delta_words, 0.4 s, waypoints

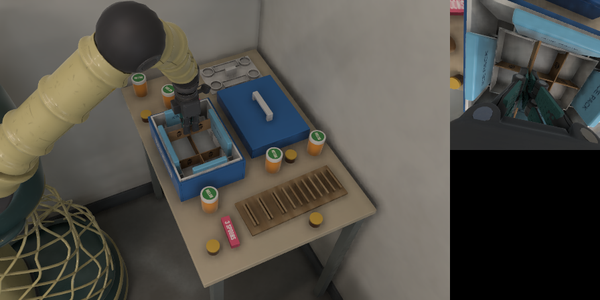R -109 1051 895, 1 100 0, 41 -1 -91, 2. Base. Camera 1161, 0 79 61, 100 0 0

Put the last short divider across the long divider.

R right 1 down 6 near 1 tipaway 1 tipright 2 close 2 B500500500
